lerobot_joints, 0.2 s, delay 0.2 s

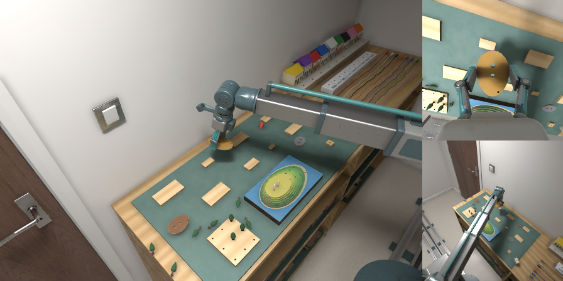R joints -23 94 167 167 -1 -82 5, 828 318 976, 20 6 -98, 30 -95 0, 65. Torso joints 659. Base. Camera 247 843 1696, 56 -48 -68, -69 -72 -7
{"j1.pos": -22.5, "j2.pos": 93.6, "j3.pos": 167.4, "j4.pos": 167.1, "j5.pos": -1.1, "j6.pos": -81.5, "j7.pos": 4.9, "grip.pos": 68, "t1.pos": 658.7, "forward.pos": 0.0, "left.pos": 0.0, "turn_left.pos": 0.0}

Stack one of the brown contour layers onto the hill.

{"j1.pos": -23.5, "j2.pos": 95.4, "j3.pos": 112.1, "j4.pos": 111.8, "j5.pos": 6.2, "j6.pos": -85.4, "j7.pos": -31.3, "grip.pos": 57, "t1.pos": 658.7, "forward.pos": 0.0, "left.pos": 0.0, "turn_left.pos": 0.0}
